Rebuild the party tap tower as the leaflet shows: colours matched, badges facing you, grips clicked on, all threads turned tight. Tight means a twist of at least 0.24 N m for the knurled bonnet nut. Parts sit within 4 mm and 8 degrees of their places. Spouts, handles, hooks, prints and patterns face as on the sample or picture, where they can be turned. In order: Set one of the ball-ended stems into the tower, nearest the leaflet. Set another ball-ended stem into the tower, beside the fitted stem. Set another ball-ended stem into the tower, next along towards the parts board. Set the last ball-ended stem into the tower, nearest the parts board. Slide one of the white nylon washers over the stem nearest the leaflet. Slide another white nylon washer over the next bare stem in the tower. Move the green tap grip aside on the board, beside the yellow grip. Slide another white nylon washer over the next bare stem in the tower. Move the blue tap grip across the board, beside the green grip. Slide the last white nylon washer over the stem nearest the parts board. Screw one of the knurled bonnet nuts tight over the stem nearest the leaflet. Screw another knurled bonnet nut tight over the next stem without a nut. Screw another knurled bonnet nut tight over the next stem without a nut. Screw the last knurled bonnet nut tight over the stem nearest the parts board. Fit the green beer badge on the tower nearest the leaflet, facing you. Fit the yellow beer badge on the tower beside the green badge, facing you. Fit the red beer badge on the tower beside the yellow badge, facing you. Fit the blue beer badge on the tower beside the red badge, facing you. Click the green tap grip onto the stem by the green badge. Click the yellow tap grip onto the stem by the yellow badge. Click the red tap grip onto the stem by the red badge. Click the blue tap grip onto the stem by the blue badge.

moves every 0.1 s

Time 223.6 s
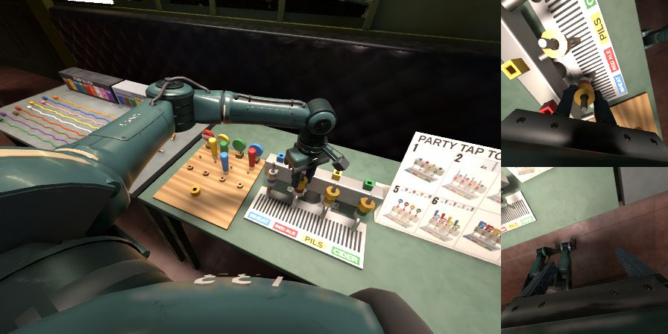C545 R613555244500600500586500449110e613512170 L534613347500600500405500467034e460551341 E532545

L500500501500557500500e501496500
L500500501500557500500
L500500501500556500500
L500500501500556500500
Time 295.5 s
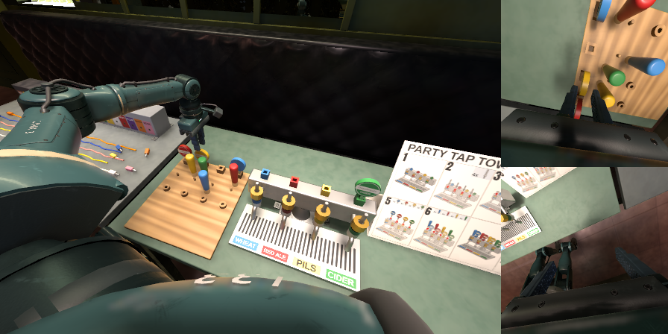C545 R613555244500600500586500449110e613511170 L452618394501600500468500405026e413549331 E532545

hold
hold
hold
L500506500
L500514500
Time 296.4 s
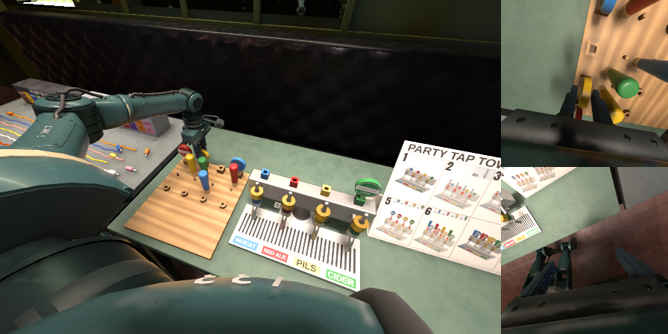C545 R613555244500600500586500449110e613511170 L452629394501600500468500405026e415553331 E532545

L500507500
L500502500
hold
L500499500500500500474
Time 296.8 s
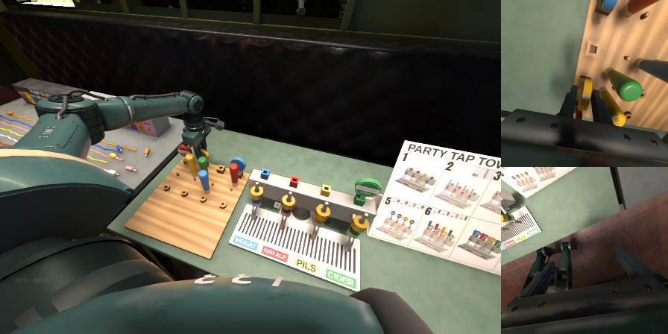C545 R613555244500600500586500449110e613511170 L452630394501600500468500405026e415554332 E532545

hold
hold
L500500500
hold
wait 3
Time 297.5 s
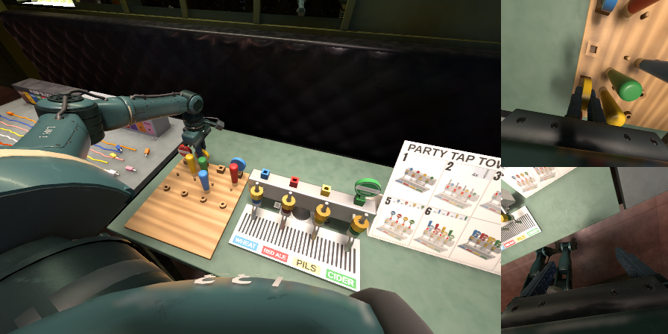C545 R613555244500600500586500449110e613511170 L452630394501600500468500405011e415554332 E532545

L500494500
L500485500
L500471501
L502460500
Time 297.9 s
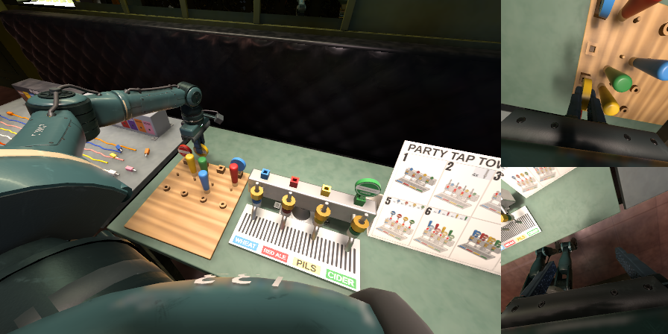C545 R613555244500600500586500449110e613511170 L452621394501600500468500405011e414552331 E532545

L509453495
L519454489e497483500
L532464483
L542476477500501500500
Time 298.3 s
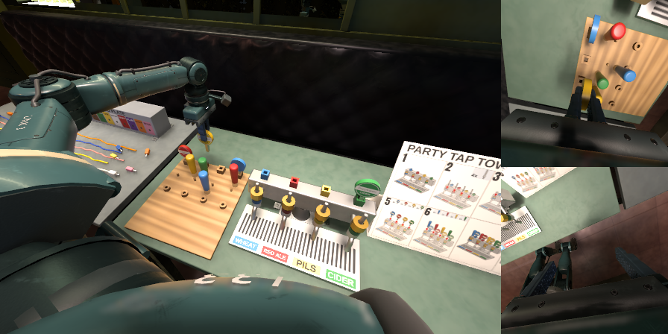C545 R613555244500600500586500449110e613511170 L462605388500600500468500405011e413546331 E532545

L547485473
L549487473
L549488473
L549488472e521496510
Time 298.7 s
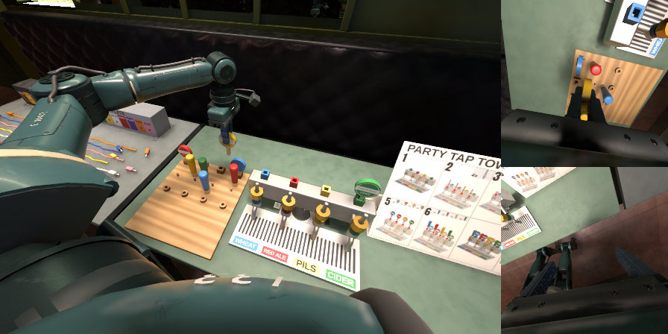C545 R613555244500600500586500449110e613511170 L482599377500600500467500405011e419546334 E532545

L549488472e525494511
L548487472
L548488473
L548487473500501500500
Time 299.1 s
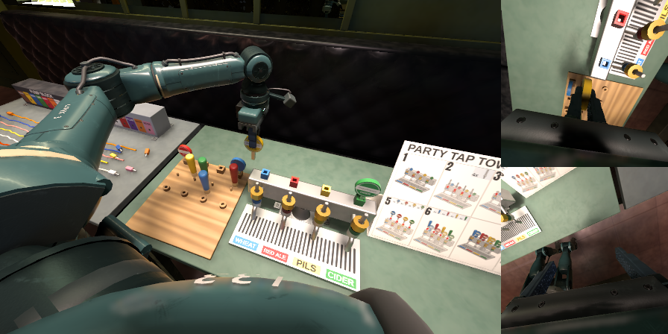C545 R613555244500600500586500449110e613511170 L503593366500600500467500405011e431543339 E532545

L548488472
L548488472e540493507
L548488473
L548487473
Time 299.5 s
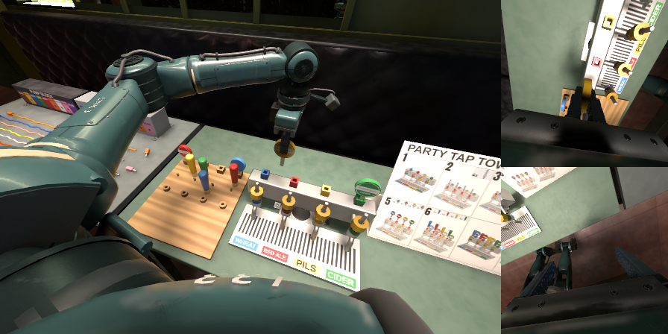C545 R613555244500600500586500449110e613511170 L523588354499600500467500406011e447541342 E532545

L548488473499501499500
L548488473
L546492474
L541497476e542494492
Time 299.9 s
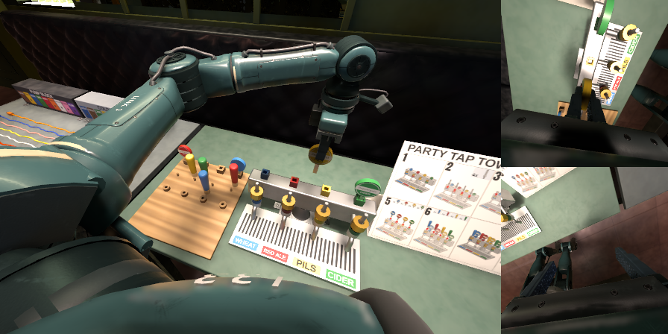C545 R613555244500600500586500449110e613511170 L543584343499600500466500406011e467540341 E532545

L530509482
L518517489
L508518495
L503512499
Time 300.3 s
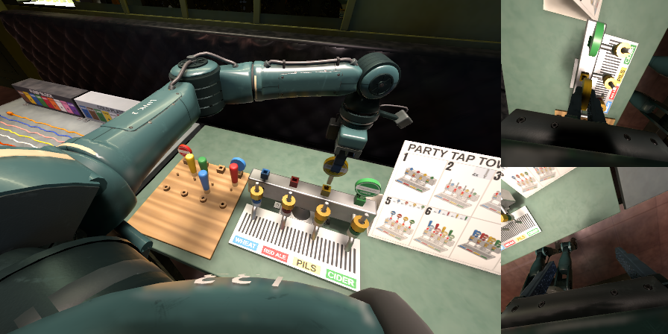C545 R613555244500600500586500449110e613511170 L550589339500600500466500406011e475541339 E532545

L500506500
L500502500
hold
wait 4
L500503500
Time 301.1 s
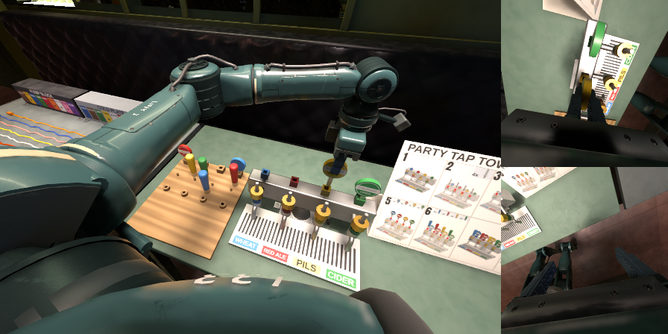C545 R613555244500600500586500449110e613511170 L550591339500600500466500406011e475542339 E532545

L500507500
L500510500
L500510500
L499510500
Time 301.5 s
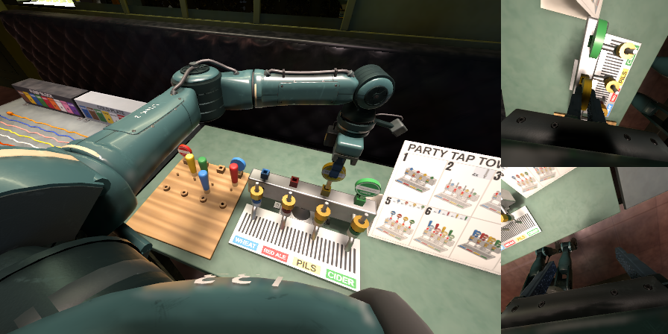C545 R613555244500600500586500449110e613511170 L550595339500600500466500406011e475544339 E532545

L500509500
L500508500
L500509500
hold
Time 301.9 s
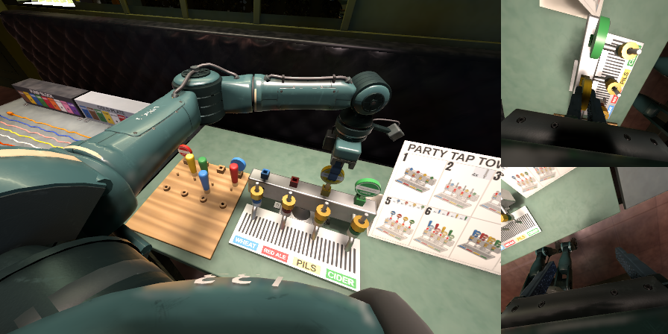C545 R613555244500600500586500449110e613511170 L550597339500600500466500406011e475545339 E532545

hold
hold
L500506500
L500509500
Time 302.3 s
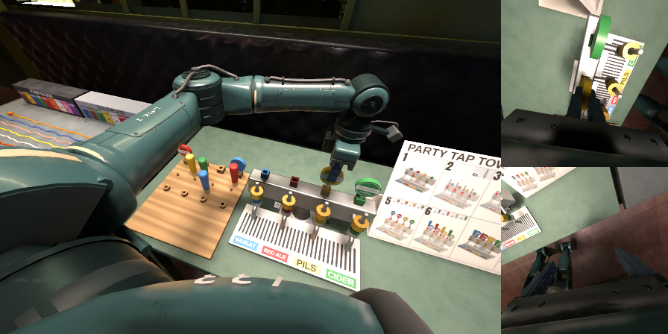C545 R613555244500600500586500449110e613511170 L550598339500600500466500406011e475546339 E532545

L500513500
L500514500
L500513500
L500514500
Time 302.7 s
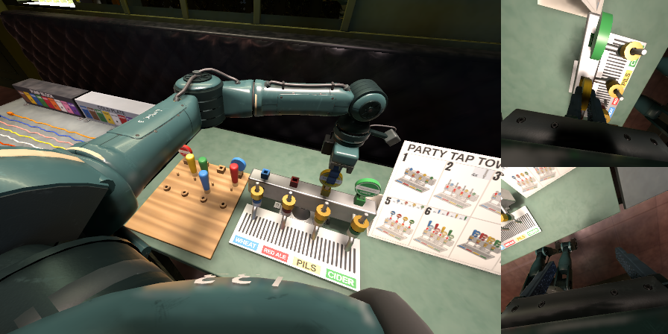C545 R613555244500600500586500449110e613511170 L551600340500600500466500406011e476547339 E532545

hold
hold
L499510500
L499506500
L500503500
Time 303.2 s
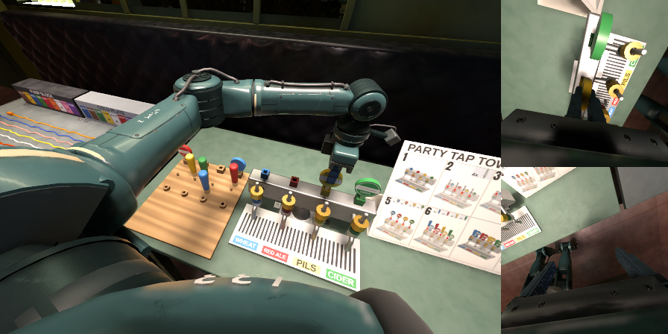C545 R613555244500600500586500449110e613511170 L550600339500600500466500406011e475547339 E532545

L500500500500500501515
hold
hold
hold
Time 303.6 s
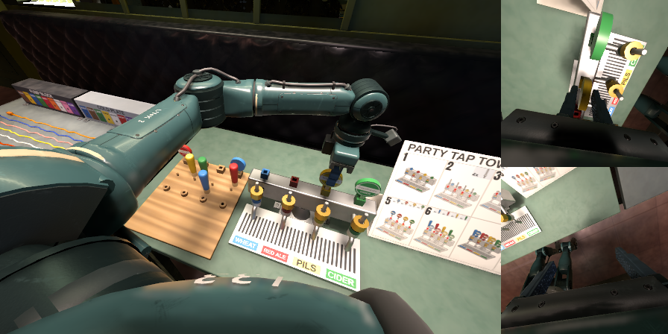C545 R613555244500600500586500449110e613511170 L550600339499600500466500406026e476547339 E532545

hold
hold
L500493500
L500485500
L499471501e499484501
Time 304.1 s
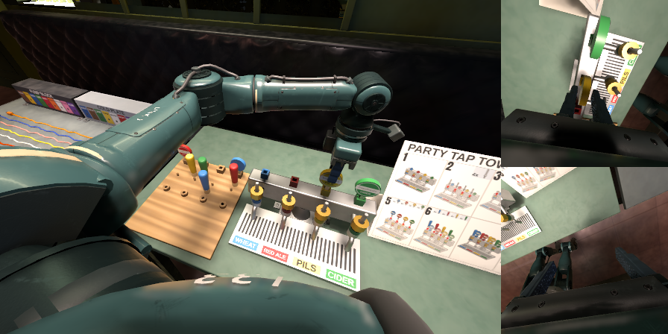C545 R613555244500600500586500449110e613511170 L550597339499600500466500406026e476545339 E532545

L496462503e496479502
Re500499500 L482464510e483481505
L467476517e467489508
Re500502499 L456493524e457498509
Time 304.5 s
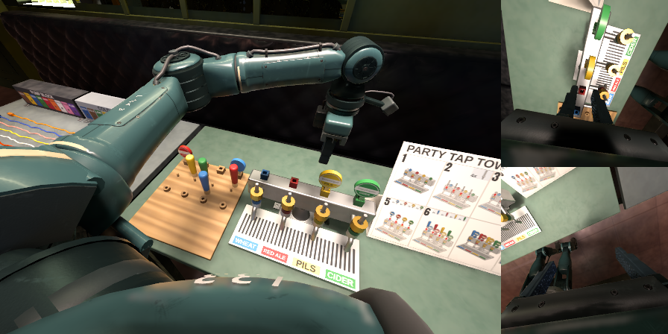C545 R613556244500600500586500449110e613512169 L540584344499600501466500406026e468540341 E532545

L452506526500500500500e454505507
L451514526e452509504
L452513526500499500500e453506501
L451514526e453506497
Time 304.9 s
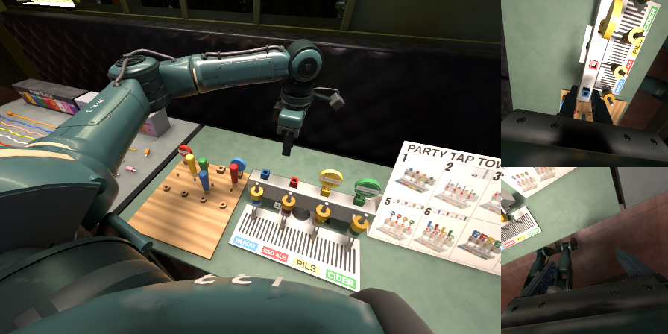C545 R613555244500600500586500449110e613511170 L520588355500600500467500406026e449541342 E532545

L451513527e457505495
L451514527
L451514526
L451513526500499500500
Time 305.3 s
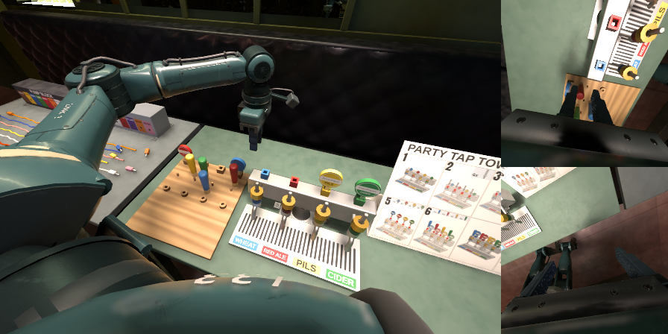C545 R613555244500600500586500449110e613511170 L499594366500600500467500406026e431543339 E532545

L451513526
L451513526
L451513527
L450513527e477499489
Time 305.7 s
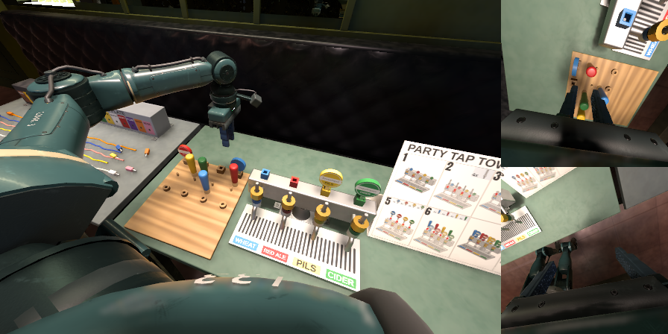C545 R613555244500600500586500449110e613511170 L478599377500600500468500405026e418545334 E532545

L450513526e478498488
L451513526
L451514526500499500500
L451514526
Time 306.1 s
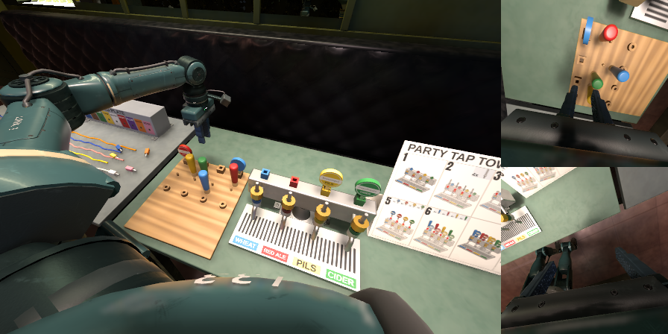C545 R613555244500600500586500449110e613511170 L457605388501600499468500405026e410545330 E532545

L451513526
L454514524
L459516522501499501500
L469519517
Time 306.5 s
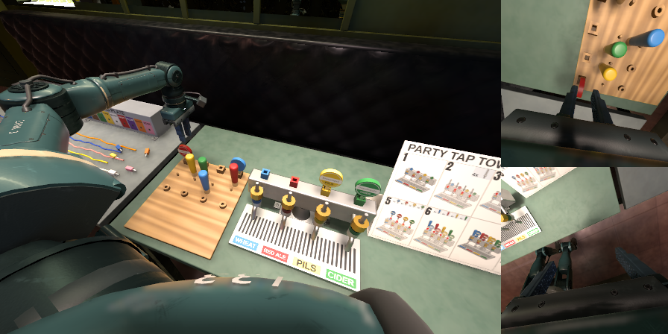C545 R613555244500600500586500449110e613511170 L438611397501600500469500405026e409547329 E532545

L480521511
L490518505
L496512502
L499505501500500500500
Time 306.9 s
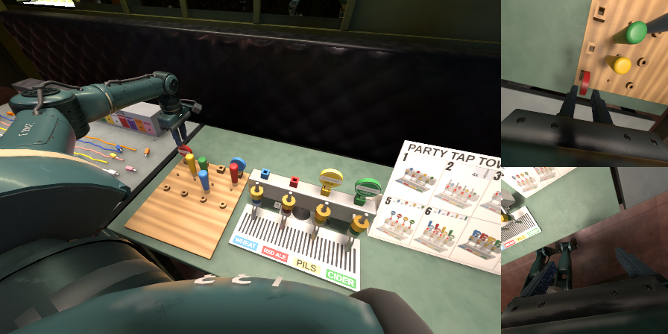C545 R613555244500600500586500449110e613511170 L434618400501600500469500405026e411550329 E532545

L500502500
hold
hold
hold
L500506500500501500500
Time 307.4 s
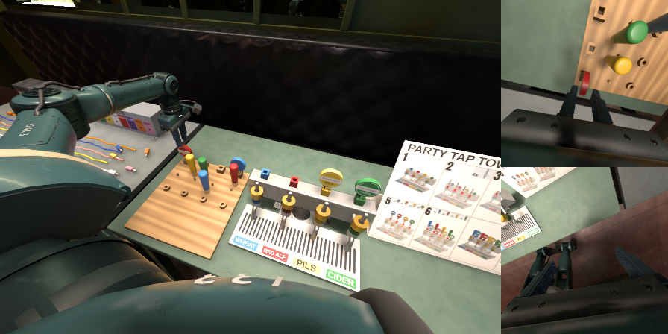C545 R613555244500600500586500449110e613511170 L434618400501600500469500405026e411550329 E532545

L500514500e504501503
L501521500
L501523501
L499521500
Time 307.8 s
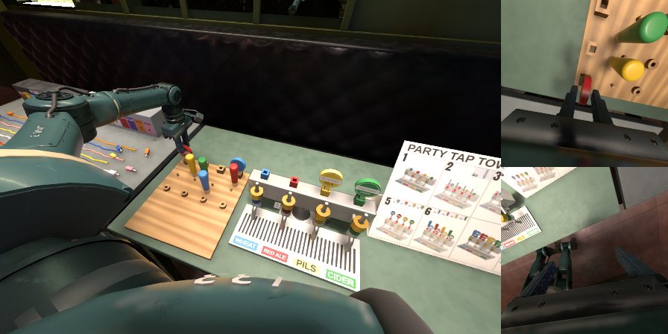C545 R613555244500600500586500449110e613511170 L434627400501600500469500405026e413552330 E532545

L500514500
L500506500
hold
hold
L500500500500500500474
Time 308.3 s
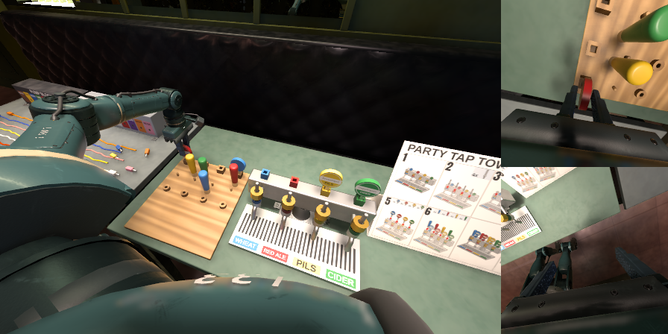C545 R613555244500600500586500449110e613511170 L434630400501600500468500405026e414554331 E532545

hold
hold
hold
hold
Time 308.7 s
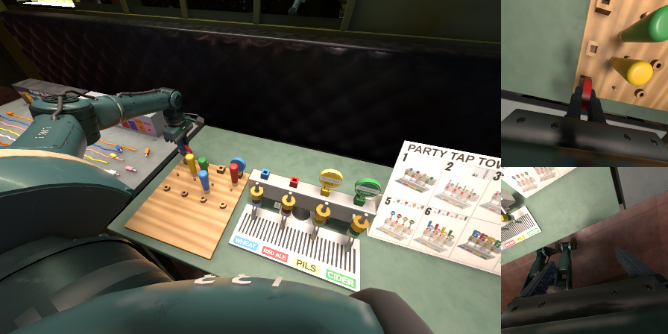C545 R613555244500600500586500449110e613511170 L434630400501600500468500405011e414554331 E532545

hold
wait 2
L500493500
L500484500
L501470500
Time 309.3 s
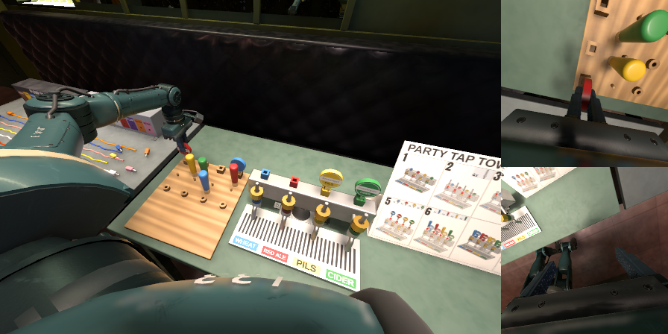C545 R613555244500600500586500449110e613511170 L434625400501600500468500405011e413552330 E532545

L504459498
L515455492
L528459485
L540470478
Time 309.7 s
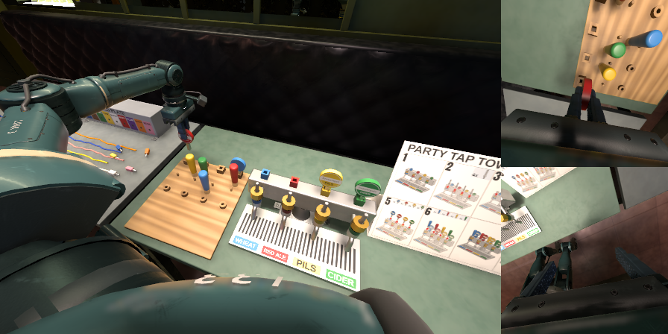C545 R613555244500600500586500449110e613511170 L443608395501600500468500405011e409547328 E532545

L546481474500501500500e499492500
L549486472
L550487472
L550487472
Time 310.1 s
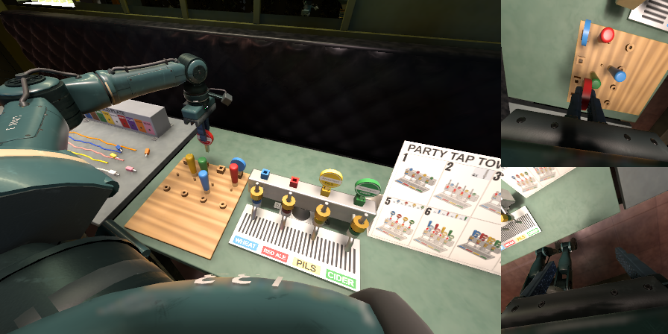C545 R613555244500600500586500449110e613511170 L463602384500600501468501405011e410545329 E532545

L550487472
L549487472
L549487472e522496512
L550487472e526494513
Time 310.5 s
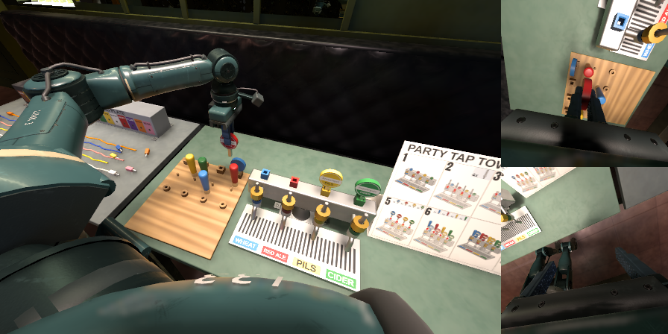C545 R613555244500600500586500449110e613511170 L484596372500600500468500405011e418544334 E532545

L550487472500501500500
L549487471
L549486472
L549486472499501499500
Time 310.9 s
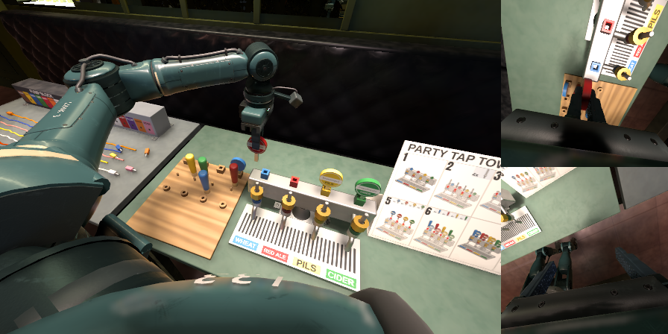C545 R613555244500600500586500449110e613511170 L502591362499600501467501406011e431542339 E532545

L549487472
L547489473e541494507
L544492475e540494504
L535501480e533498502
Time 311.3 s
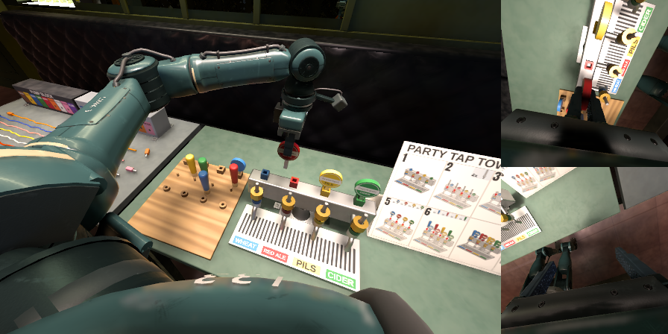C545 R613555244500600500586500449110e613511170 L524587349500600500466500406011e448541342 E532545

L525510485
L513513492
L505511497
hold
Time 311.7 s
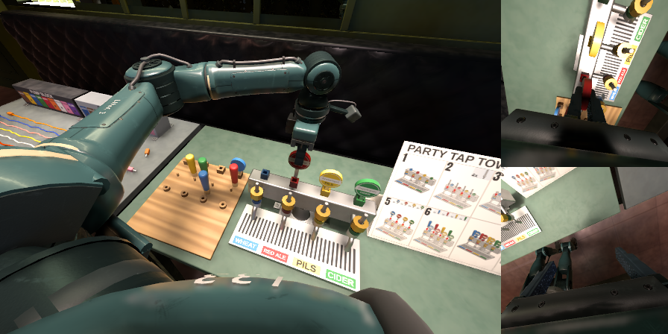C545 R613555244500600500586500449110e613511170 L529591347500600500466500406011e455543342 E532545

L500502500
hold
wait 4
L500503500
L500507500
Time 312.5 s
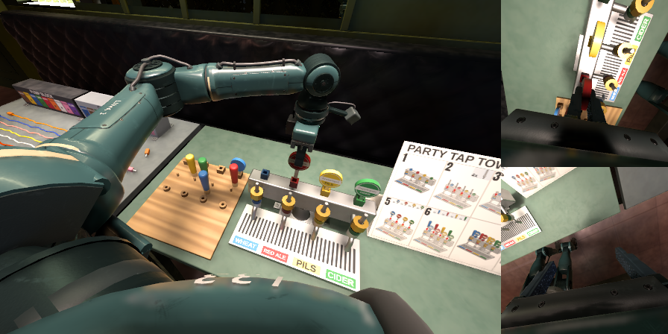C545 R613555244500600500586500449110e613511170 L529592347500600500466500406011e455543342 E532545

L500510500
L500510500
L500510500
L500510500
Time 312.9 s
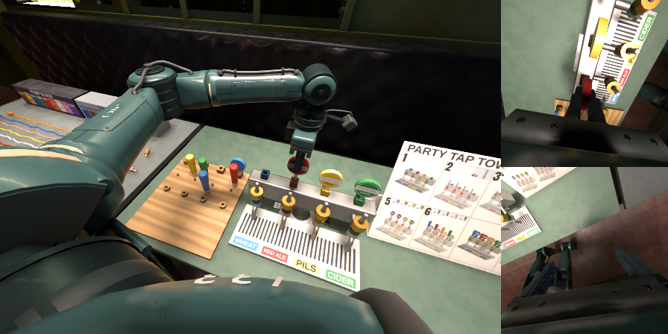C545 R613555244500600500586500449110e613511170 L529597347500600500466500406011e455545342 E532545

L500508500
L500508500
hold
hold
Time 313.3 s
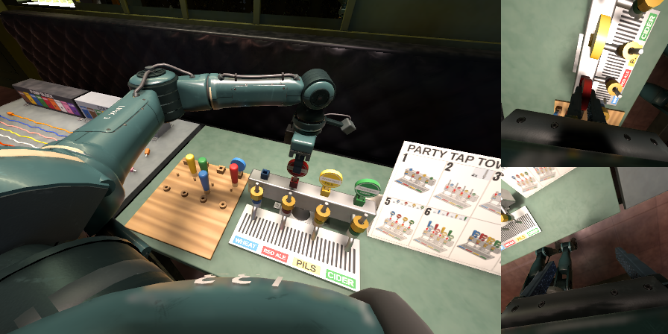C545 R613555244500600500586500449110e613511170 L530598347500600500466500406011e455546342 E532545

hold
L500505500
L500508500
L500512500
L500514500
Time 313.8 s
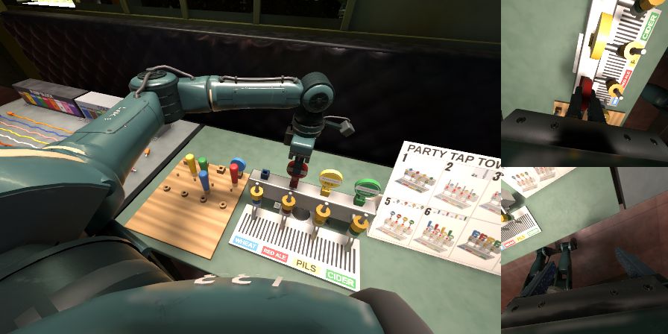C545 R613555244500600500586500449110e613511170 L530600347500600500466500406011e455547342 E532545

L500512500
L500514500
hold
hold
L500510500
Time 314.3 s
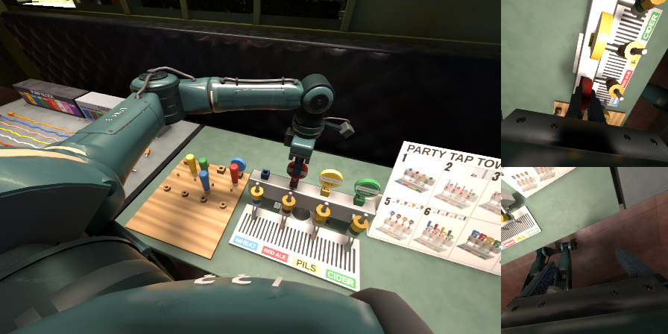C545 R613555244500600500586500449110e613512170 L530601347500600501466500406011e455548343 E532545

L500506500
L500503500
L500500500500500500515
hold
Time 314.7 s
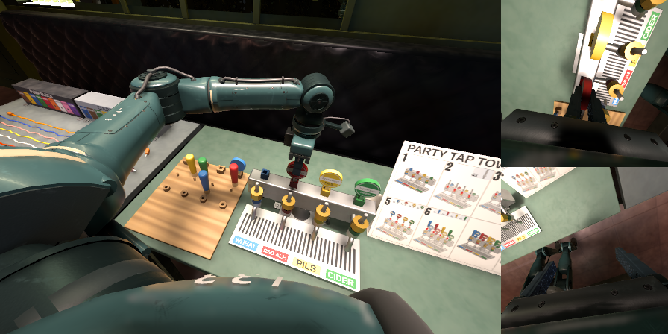C545 R613555244500600500586500449110e613511170 L529600347499600500466500406017e455547342 E532545

hold
hold
hold
hold
L500493500
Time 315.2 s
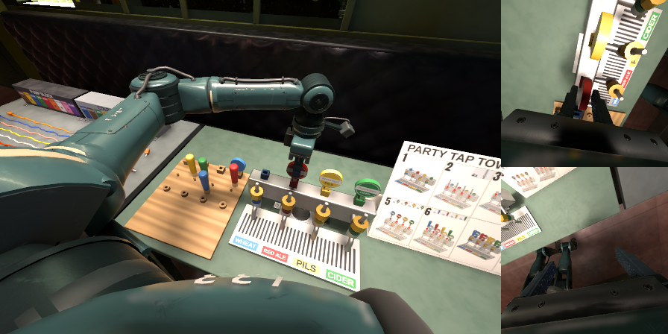C545 R613555244500600500586500449110e613511170 L530601347500600500466500406026e455547342 E532545

L500484500
L499470501e500483501
L496462504500500500494e498480502
L483471514e486486501
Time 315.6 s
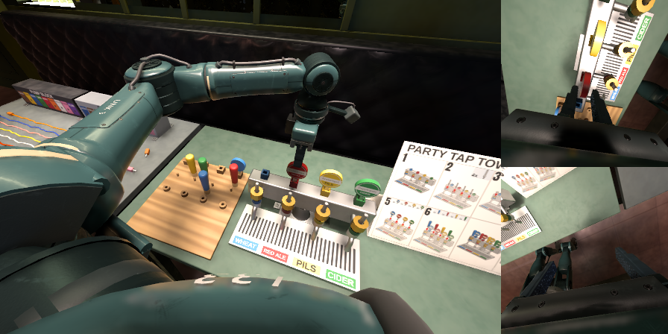C545 R613555244500600500586500449110e613511170 L529589347500600501466501406020e454542342 E532545

L470489525e474496499
L462509532e467503498
L461523533500499500500
L461529533
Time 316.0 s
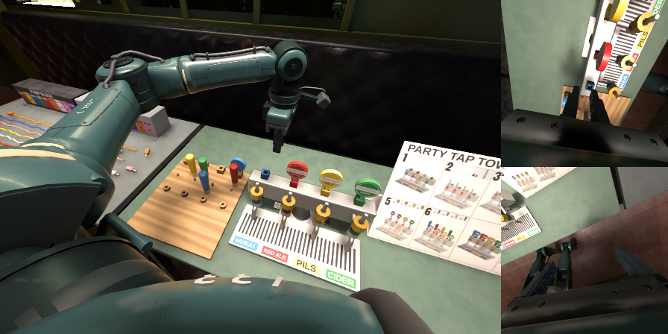C545 R613555244500600500586500449110e613511170 L515591359500600500466500406020e442542342 E532545

L461529532
L461528532500499501500
L461529532
L463530530
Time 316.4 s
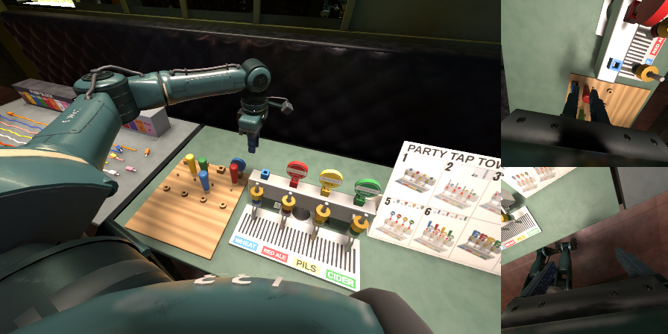C545 R613555244500600500586500449110e613511170 L498603372500600500468500405020e431547339 E532545

L467529527
L476528520e492506497
L486526513e497506498
L493520506e499504499
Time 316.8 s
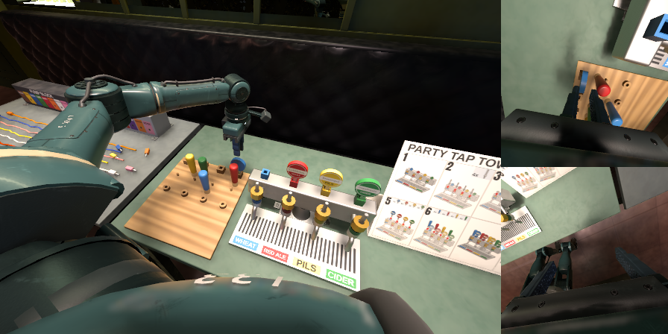C545 R613555244500600500586500449110e613511170 L487615381500600500468500405020e427550337 E532545

L498513502e500504499
L500506500
hold
L500500500500499500500
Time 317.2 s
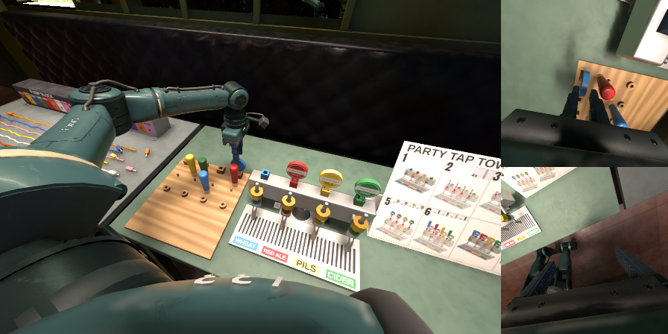C545 R613555244500600500586500449110e613511170 L487618382500600500468500405020e427552337 E532545

hold
hold
L500507500
L500514500
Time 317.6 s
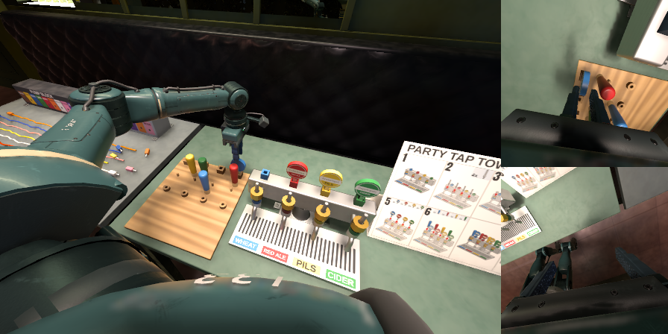C545 R613555244500600500586500449110e613511170 L487619382500600500469500405020e428552337 E532545

L500522500
L500524500
L500521500
L500513500
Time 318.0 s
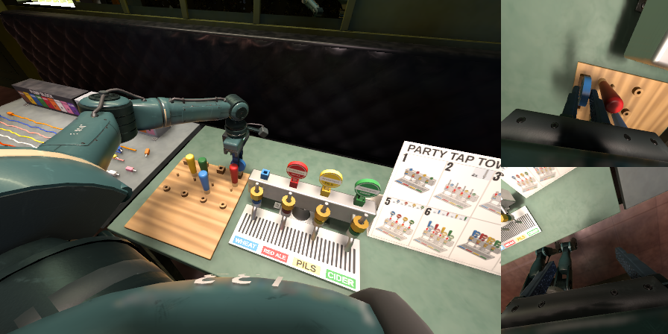C545 R613555244500600500586500449110e613511170 L487628382500600500468500405020e429556337 E532545

L500506500
hold
hold
L500500500500500500480
